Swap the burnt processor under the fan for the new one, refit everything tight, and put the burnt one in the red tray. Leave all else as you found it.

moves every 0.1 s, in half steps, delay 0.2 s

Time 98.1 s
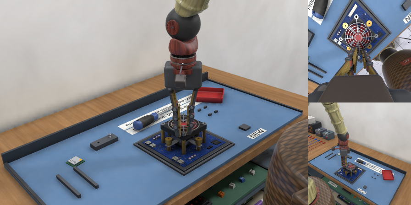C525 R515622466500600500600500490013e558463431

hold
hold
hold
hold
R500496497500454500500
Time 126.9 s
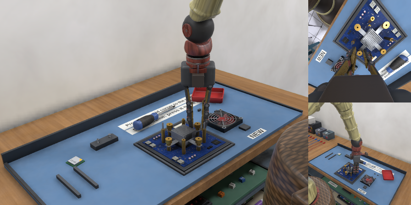C525 R527631488500600500402500519023e559470447

R503496500498614501500
R503496500500614500500
R504496499500614500500
R503498498498614501500
R504498499498614501500
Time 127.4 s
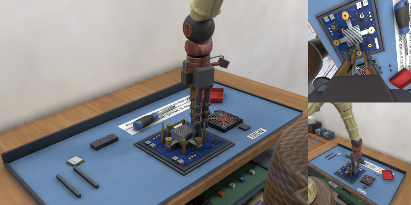C525 R527630489500600500477500597023e560470447

R503498500500614500500
R503496500500614500500
R502496499500614500500
R503496498498616501500
R503498498500614503500
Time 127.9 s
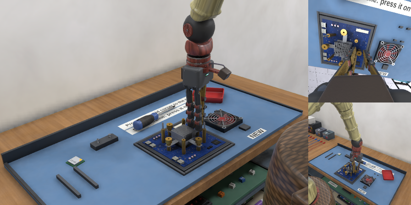C525 R527631489500600500565500576023e560470447

R503498498501614502500
R503496498500614500500
R502496499498614501500
R502496499498614501500
R502496499500614500500
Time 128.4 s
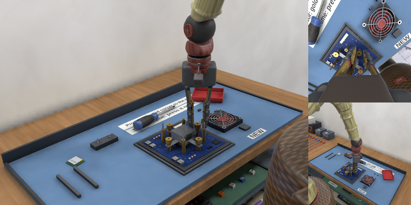C525 R527631488500600500598500482023e560470447

R502496499500614500500
R502498499500614500500
R502498499498614501500
R502496499500614503500
R502496499501614502485
